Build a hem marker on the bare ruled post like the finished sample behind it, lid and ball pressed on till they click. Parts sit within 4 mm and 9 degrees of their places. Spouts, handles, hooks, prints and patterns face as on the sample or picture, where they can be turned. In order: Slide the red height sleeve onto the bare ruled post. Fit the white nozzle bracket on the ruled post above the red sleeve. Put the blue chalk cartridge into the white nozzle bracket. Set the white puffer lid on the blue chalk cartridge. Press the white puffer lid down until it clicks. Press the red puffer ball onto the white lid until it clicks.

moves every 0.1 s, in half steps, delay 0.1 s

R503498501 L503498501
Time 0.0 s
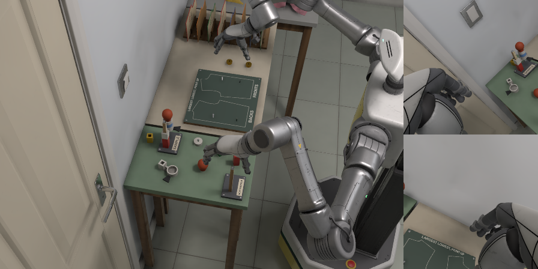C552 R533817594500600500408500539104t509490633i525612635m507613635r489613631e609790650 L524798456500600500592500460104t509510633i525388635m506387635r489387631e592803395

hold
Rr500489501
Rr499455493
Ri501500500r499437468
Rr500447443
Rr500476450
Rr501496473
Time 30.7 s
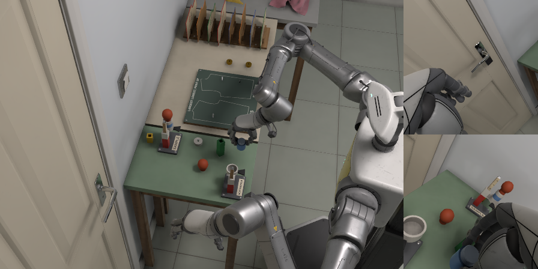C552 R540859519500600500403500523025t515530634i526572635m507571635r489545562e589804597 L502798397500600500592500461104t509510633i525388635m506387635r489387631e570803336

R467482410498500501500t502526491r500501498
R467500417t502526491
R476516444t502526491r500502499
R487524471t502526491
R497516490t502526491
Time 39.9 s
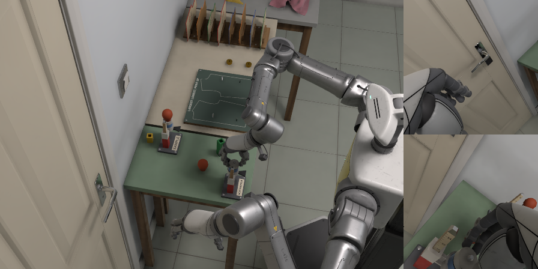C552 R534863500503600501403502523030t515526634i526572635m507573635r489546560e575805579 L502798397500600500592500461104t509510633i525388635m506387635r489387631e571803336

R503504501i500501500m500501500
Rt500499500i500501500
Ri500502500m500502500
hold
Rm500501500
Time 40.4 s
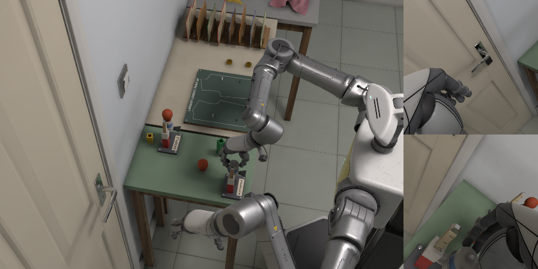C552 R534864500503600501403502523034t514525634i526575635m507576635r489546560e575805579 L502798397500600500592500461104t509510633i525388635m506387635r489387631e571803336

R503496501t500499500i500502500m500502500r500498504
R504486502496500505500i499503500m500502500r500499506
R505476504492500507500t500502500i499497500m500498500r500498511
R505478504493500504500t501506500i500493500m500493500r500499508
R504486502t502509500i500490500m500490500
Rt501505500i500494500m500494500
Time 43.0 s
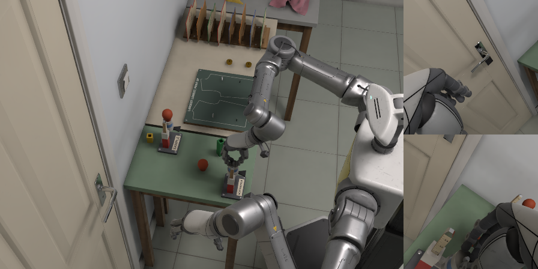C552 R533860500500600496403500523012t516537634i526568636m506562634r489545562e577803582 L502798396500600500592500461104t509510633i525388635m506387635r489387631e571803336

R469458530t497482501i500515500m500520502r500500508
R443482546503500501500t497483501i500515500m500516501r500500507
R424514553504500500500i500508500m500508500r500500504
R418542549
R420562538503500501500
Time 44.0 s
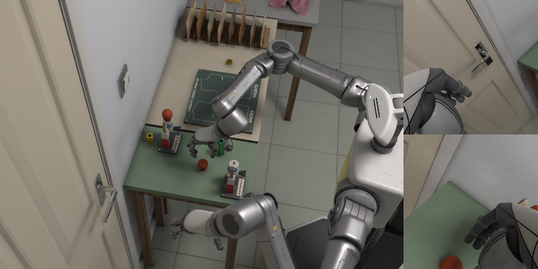C552 R506873515501600500403501522049t513518634i526583636m507584635r489544571e577812584 L502798397500600500592500461104t509510633i525388635m506387635r489387631e571803336

R503500501501500502500
hold
R503502501
R503512501
R504526502
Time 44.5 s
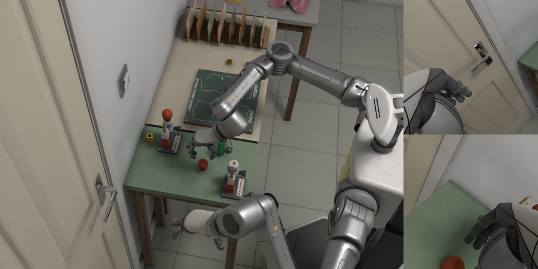C552 R505874516500600500403500522049t513518634i526583636m507584635r489544571e577813584 L502798397500600500592500461104t509510633i525388635m506387635r489387631e571803336

R504534502
R503538501499500503500t500503500i500498500m500498500
R503530501t501506500i500495500m500495500
R503522501i500494500m500495500
R503512501t501505500i500494500m500495500
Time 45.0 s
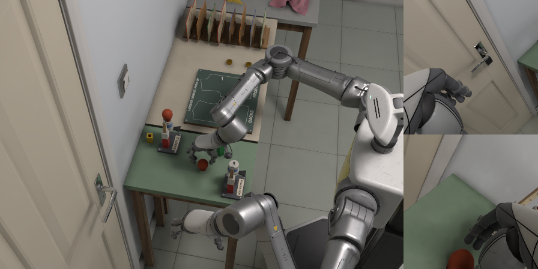C552 R506883516499600500403499523042t514522634i526580636m507580635r489544571e577818584 L502798397500600500592500461104t509510633i525388635m506387635r489387631e571803336

R503506501t501504500i500494500m500495500
Rt501504500i500494500m500495500
Rt500499500i500499500m500495500
Rt500501500i500498500m500499500
Rt501515497i499492498m500495498r500500499
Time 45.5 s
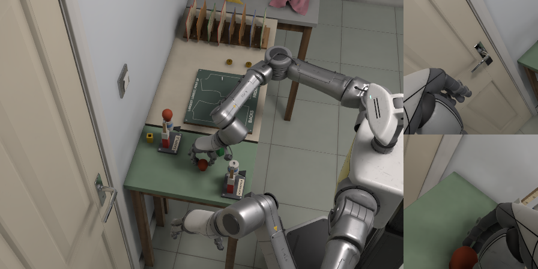C552 R506884516499600500403499523035t514523634i526575636m507574636r489544571e577818584 L502798397500600500592500461104t509510633i525388635m506387635r489387631e571803336

R501494502t503529492i498486496m500489495r500500497
R503470501t504537487i498481494m499484493
R504442500t504536487r500500497
R512418493t504536487i497480494m499484494r500500497
R522406487t504535487m500484494r500500497
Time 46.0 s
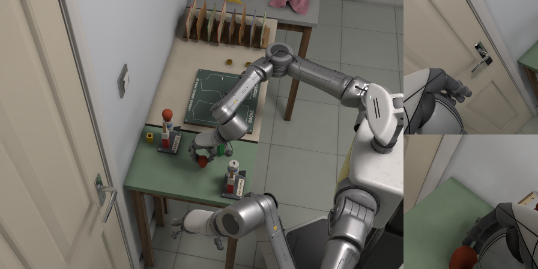C552 R506873515499600500403499523030t515527634i527574636m506573635r489544567e577812584 L502798397500600500592500461104t509510633i525388635m506387635r489387631e571803336

R533404480497500499500t504535487r500500497
R544410476t504535487r500501497
R554418470497500499500t503535487r500501497
R564428466497502499500t503535487r500501497
R574450465497500499500t503535487r500501498
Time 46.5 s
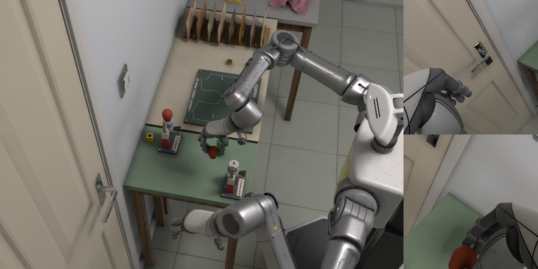C552 R518850508499600498403499523030t515527634i526574636m506573635r489545562e579798584 L502798397500600500592500461104t509510633i525388635m506387635r489387631e571803336

R581472463497500499500t503535487
R571496471t503535487r500502499
R553512480t503535487
R529514490t503535487
Rt503535487i497479493
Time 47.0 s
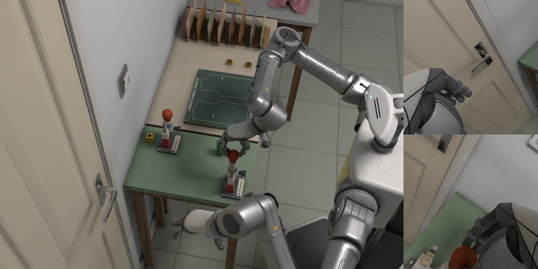C552 R533849501498600497403499523030t515527634i526574636m506573635r489547560e578795582 L502798397500600500592500461104t509510633i525388635m506387635r489387631e571803336

Rt503535487
Rt503535487
Rt503536486i496479493m500483493
R505502501501500502500t503537486i496478493
R507508500t503537486
R505512501499498503500t503537485
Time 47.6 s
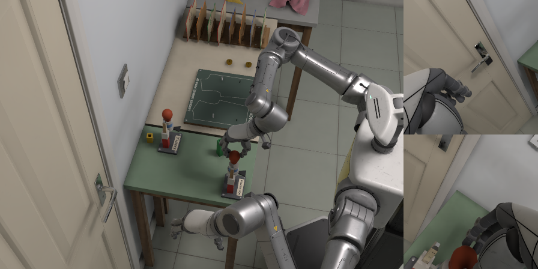C552 R534850501498600497403499523030t515527634i527574636m506573635r489547560e578795582 L502798397500600500592500461104t509510633i525388635m506387635r489387631e571803336

R503514501t503537485
R503516501t503537485
R504518500t503537486
R503520501t503537486
R503528501t503537486
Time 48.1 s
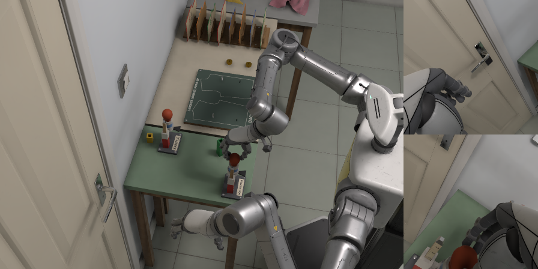C552 R534853501497600497403498522030t515527634i527574636m506573635r489547560e578797582 L502798397500600500592500461104t509510633i525388635m506387635r489387631e571803336

R502536499t504537485i496479493m500482493
R503540498t504537485
R503540498501500497500t504537485
R502540499t504537486
Rt504537487
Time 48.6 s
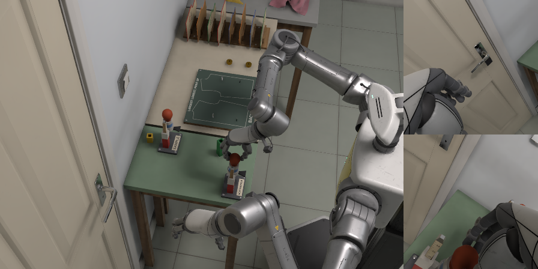C552 R534854501496600497403497523030t515527633i526574635m506573634r489547560e578798582 L503797397500600500592500461104t509510633i525388635m506387635r489387631e571803336

Rt504537487
R503536498t504538487
R503524498t504538487
R503512498t503529491i498484496m500487496
R502502499t501510498i499495499m500495499
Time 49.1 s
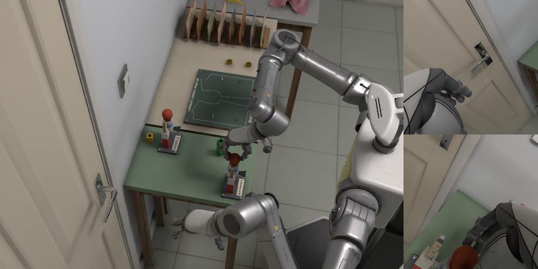C552 R534854501497600497403498523031t515526633i526574635m506573635r489547560e578798582 L502798397500600500592500461104t509510633i525388635m506387635r489387631e571803336

R503496498t500500499i500501500m500500499
R504494500t500499500m500501500
Ri500501500m500501500
Rt500500499m500501500
R504492502t500498500i500503500m500503500
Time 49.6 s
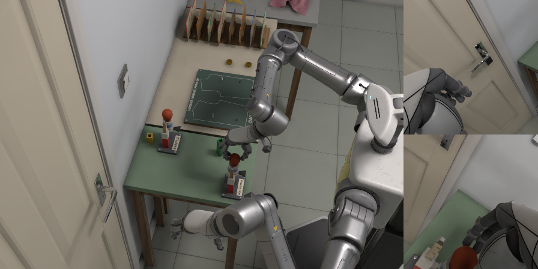C552 R534853501497600497403498522035t514524633i527576635m506575635r489547560e578797582 L502798397500600500592500461104t509510633i525388635m506387635r489387631e571803336

R503466501t499494500i499507500m500508500r500499503
R505434497t499497501i499504500m500504501r500498505
R517412490t499496501i499505500m501505501r500497507
R530406484t499495500i500506500m501506500r500498507
R534420487t499492500i500509500m501509500r500499505
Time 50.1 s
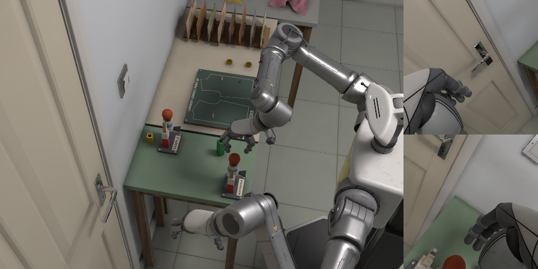C552 R537836499497600497403498523049t513518634i526584635m507583635r489544568e580786580 L502798397500600500592500461104t509510633i525388635m506387635r489387631e571803336

R531440493t498490500i500510500m500510500r500500503
R519468500t499493500m500507500r500500502
hold
hold
hold
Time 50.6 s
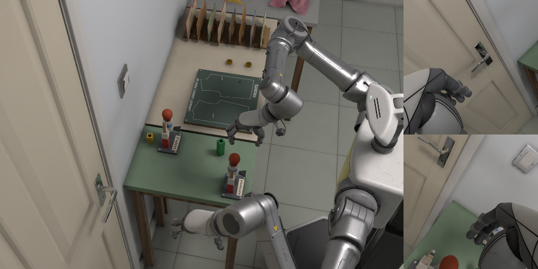C552 R541828498497600497403498523069t512509634i526593635m507593635r489544571e582781580 L502798397500600500592500461104t509510633i525388635m506387635r489387631e571803336

hold
hold
hold
R505500501
hold
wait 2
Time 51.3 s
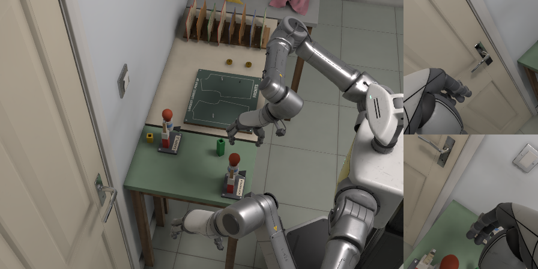C552 R541828498497600497403498523069t512509634i526593635m507593635r489544571e582781580 L502798397500600500592500461104t509510633i525388635m506387635r489387631e571803336

hold
hold
hold
hold
hold
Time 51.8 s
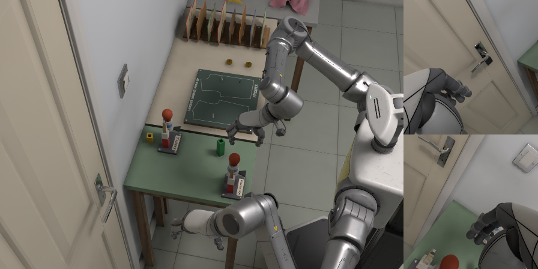C552 R541828498497600497403498523069t512509634i526593635m507593635r489544571e582781580 L502798397500600500592500461104t509510633i525388635m506387635r489387631e571803336

hold
hold
hold
hold
hold
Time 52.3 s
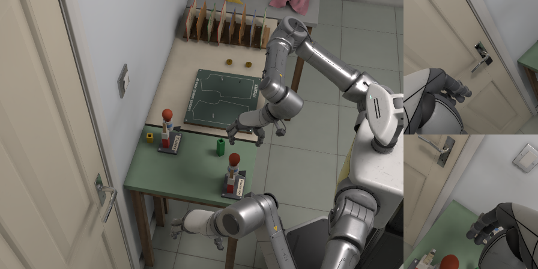C552 R541828498497600497403498523069t512509634i526593635m507593635r489544571e582781580 L502798397500600500592500461104t509510633i525388635m506387635r489387631e571803336

done
